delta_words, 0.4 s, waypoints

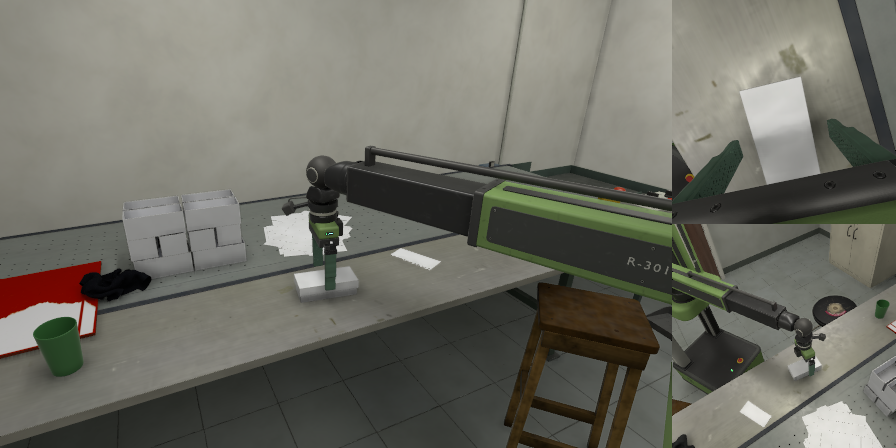R -30 504 886, 0 100 0, -27 0 96, 110. Camera 560, 0 39 92, 100 0 0

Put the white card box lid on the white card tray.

R up 46 tipaway 0
